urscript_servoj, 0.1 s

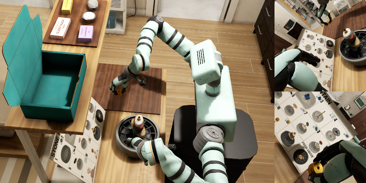R joints 121 53 -78 111 108 -93 102, 493 -19 206, 1 0 -100, 97 23 1, 19, tips 13 23 104, 21 54 105, 6 54 105. L joints 115 114 -68 107 164 -102 11, 380 352 311, 0 0 -100, -65 76 0, 81, tips 13 10 103, 18 -89 104, 3 -90 105. Torso joints 190. Base. Camera 389 893 1345, 1 -63 -78, -100 -7 4
servoj([2.1045, 0.9215, -1.3528, 1.9326, 1.8865, -1.6186, 1.7882]) # right
rq_move(195) # right
set_thumb([0.013, 0.023, 0.104]) # right
set_index([0.021, 0.054, 0.105]) # right
set_middle([0.006, 0.054, 0.105]) # right
servoj([2.0105, 1.9932, -1.1813, 1.8748, 2.8667, -1.7744, 0.1980]) # left
rq_move(0) # left
set_thumb([0.013, 0.010, 0.103]) # left
set_index([0.018, -0.089, 0.104]) # left
set_middle([0.003, -0.090, 0.105]) # left
set_torso([0.190])
set_base([0.000, 0.000, 0.0000])

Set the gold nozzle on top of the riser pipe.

servoj([2.1483, 0.8436, -1.3032, 1.9296, 1.9347, -1.6015, 1.7323]) # right
rq_move(242) # right
set_thumb([0.014, 0.033, 0.101]) # right
set_index([0.020, 0.049, 0.104]) # right
set_middle([0.005, 0.050, 0.103]) # right
set_base([0.000, 0.000, -0.0003])
